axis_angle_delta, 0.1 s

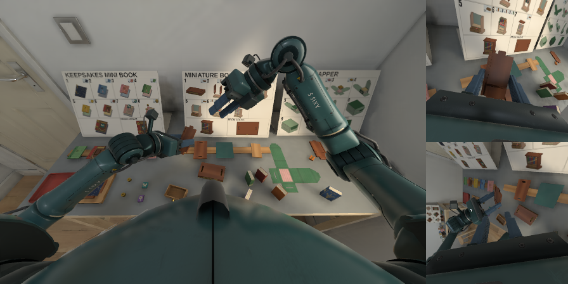R 446 -16 276, 6 66 -75, 39 -71 -58, 34. L 452 105 146, 65 -50 -57, -52 -84 15, 52. Base. Head 0 50. Camera 107 0 539, 65 0 -76, 0 -100 0

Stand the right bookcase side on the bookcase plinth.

right position: 0.0 0.1 0.0; rotation: 0.76 0.29 0.58 0.4
left position: -0.4 -1.6 1.8; rotation: -0.26 -0.59 -0.76 9.6; gripper: 4.9
base: 0.0 0.0 0.0
